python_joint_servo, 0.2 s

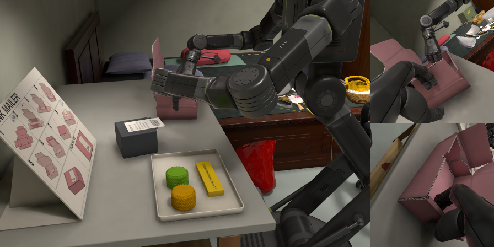R joints 16 50 -24 101 74 -62 -76, 440 -278 829, 38 -11 -92, 7 99 -9, 5, tips 15 37 124, 23 56 125, 6 57 124, -10 43 56, -22 42 51. L joints 54 36 -69 85 122 -49 -74, 441 18 901, -1 -47 -88, 3 88 -47, 41, tips 15 -18 124, 24 -75 125, 6 -75 125, -10 -40 66, -22 -39 59. Torso joints 340. Base. Camera 354 1215 1333, 5 -92 -40, -100 -4 -3
right.servo_j([0.286, 0.878, -0.426, 1.763, 1.290, -1.075, -1.324])
right.gripper.move(0.005)
right.move_thumb(0.015, 0.037, 0.124)
right.move_index(0.023, 0.056, 0.125)
right.move_middle(0.006, 0.057, 0.124)
right.move_ring(-0.010, 0.043, 0.056)
right.move_little(-0.022, 0.042, 0.051)
left.servo_j([0.938, 0.631, -1.210, 1.492, 2.130, -0.857, -1.293])
left.gripper.move(0.041)
left.move_thumb(0.015, -0.018, 0.124)
left.move_index(0.024, -0.075, 0.125)
left.move_middle(0.006, -0.075, 0.125)
left.move_ring(-0.010, -0.040, 0.066)
left.move_little(-0.022, -0.039, 0.059)
torso.move(0.340)
base.move(0.000, 0.000, 0.000)

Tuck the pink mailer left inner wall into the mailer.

right.servo_j([0.287, 0.875, -0.428, 1.756, 1.294, -1.077, -1.329])
right.gripper.move(0.000)
right.move_thumb(0.018, 0.053, 0.118)
right.move_index(0.022, 0.050, 0.123)
right.move_middle(0.006, 0.052, 0.122)
right.move_ring(-0.010, 0.044, 0.056)
left.servo_j([0.970, 0.560, -1.235, 1.506, 2.076, -0.796, -1.200])
left.move_little(-0.021, -0.039, 0.059)
